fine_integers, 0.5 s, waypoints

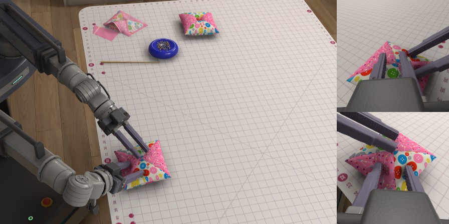R 714 -36 949, 7 87 -49, 100 -8 0, 41. L 708 13 976, 91 -15 -38, -16 -99 0, 22. Camera 1209 -745 2043, -35 62 -70, 84 54 6
71362,-3633,94934,-16524,-15227,-9574,4055,70828,1299,97633,25309,-2114,16943,2244

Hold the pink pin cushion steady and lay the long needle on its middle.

71420,-3957,96638,-15943,-14661,-10097,5555,70589,10111,100962,23912,-1980,18644,2244
